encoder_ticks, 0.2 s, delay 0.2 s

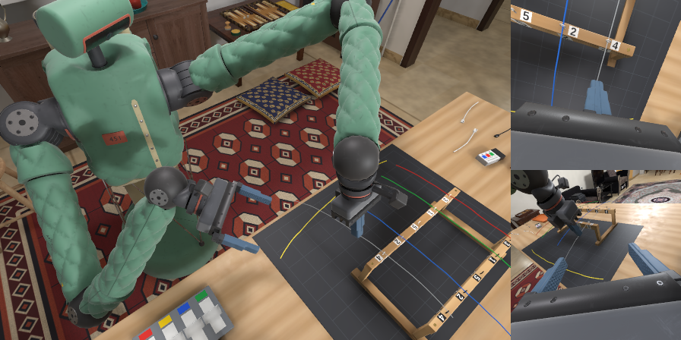R joints 53 5 -41 124 -150 81 24, 678 199 1036, 62 72 -31, 75 -66 0, 110. L joints -37 125 39 110 -81 67 56, 767 410 966, 30 7 -95, 21 -98 0, 0. Torso joints 457. Camera 960 51 1586, -58 29 -76, 46 89 -1
2651,2099,1580,3454,339,2965,2325,110,1630,3470,2488,3295,1130,2812,2683,0,457

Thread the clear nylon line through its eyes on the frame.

2651,2099,1579,3455,339,2965,2325,110,1575,3516,2524,3177,1222,2853,2577,0,457
